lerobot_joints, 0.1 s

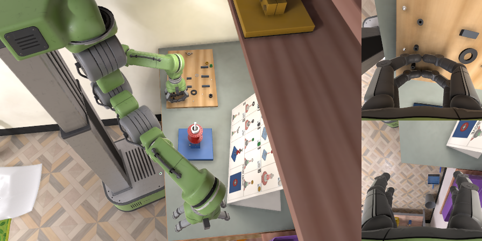R joints 75 -8 83 41 109 160 45, 191 -622 262, 0 0 -100, 98 -18 0, 126, tips 18 -74 147, 18 74 147, -18 74 147, -18 -74 147. L joints -39 -24 45 71 37 -113 -116, 343 -12 12, 0 0 -100, 98 -21 0, 0, tips 19 8 131, 18 -8 132, -18 -7 131, -18 6 131. Torso joints 797. Base. Camera 110 -768 1062, 16 51 -85, 92 -38 -5
{"right_j1.pos": 75.3, "right_j2.pos": -7.6, "right_j3.pos": 83.1, "right_j4.pos": 41.4, "right_j5.pos": 109.3, "right_j6.pos": 160.0, "right_j7.pos": 44.7, "right_grip.pos": 100, "right_thumb_x.pos": 18.4, "right_thumb_y.pos": -73.8, "right_thumb_z.pos": 146.7, "right_index_x.pos": 18.4, "right_index_y.pos": 73.7, "right_index_z.pos": 146.7, "right_middle_x.pos": -18.4, "right_middle_y.pos": 73.7, "right_middle_z.pos": 146.7, "right_ring_x.pos": -18.4, "right_ring_y.pos": -73.7, "right_ring_z.pos": 146.7, "left_j1.pos": -38.6, "left_j2.pos": -23.6, "left_j3.pos": 45.5, "left_j4.pos": 70.8, "left_j5.pos": 36.9, "left_j6.pos": -113.2, "left_j7.pos": -116.1, "left_grip.pos": 0, "left_thumb_x.pos": 18.6, "left_thumb_y.pos": 8.3, "left_thumb_z.pos": 131.4, "left_index_x.pos": 18.4, "left_index_y.pos": -8.2, "left_index_z.pos": 131.7, "left_middle_x.pos": -18.4, "left_middle_y.pos": -7.5, "left_middle_z.pos": 130.7, "left_ring_x.pos": -18.4, "left_ring_y.pos": 6.3, "left_ring_z.pos": 130.9, "t1.pos": 796.6, "forward.pos": 0.0, "left.pos": 0.0, "turn_left.pos": 0.0}

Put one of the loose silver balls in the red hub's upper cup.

{"right_j1.pos": 75.3, "right_j2.pos": -7.6, "right_j3.pos": 83.1, "right_j4.pos": 41.4, "right_j5.pos": 109.3, "right_j6.pos": 160.0, "right_j7.pos": 44.7, "right_grip.pos": 100, "right_thumb_x.pos": 18.4, "right_thumb_y.pos": -73.8, "right_thumb_z.pos": 146.7, "right_index_x.pos": 18.4, "right_index_y.pos": 73.6, "right_index_z.pos": 146.7, "right_middle_x.pos": -18.4, "right_middle_y.pos": 73.6, "right_middle_z.pos": 146.7, "right_ring_x.pos": -18.4, "right_ring_y.pos": -73.6, "right_ring_z.pos": 146.7, "left_j1.pos": -38.6, "left_j2.pos": -23.7, "left_j3.pos": 45.4, "left_j4.pos": 70.9, "left_j5.pos": 36.9, "left_j6.pos": -113.1, "left_j7.pos": -116.2, "left_grip.pos": 0, "left_thumb_x.pos": 18.6, "left_thumb_y.pos": 7.1, "left_thumb_z.pos": 129.3, "left_index_x.pos": 18.4, "left_index_y.pos": -4.2, "left_index_z.pos": 128.6, "left_middle_x.pos": -18.4, "left_middle_y.pos": -5.5, "left_middle_z.pos": 128.7, "left_ring_x.pos": -18.4, "left_ring_y.pos": 4.3, "left_ring_z.pos": 128.9, "t1.pos": 796.6, "forward.pos": 0.0, "left.pos": 0.0, "turn_left.pos": 0.0}
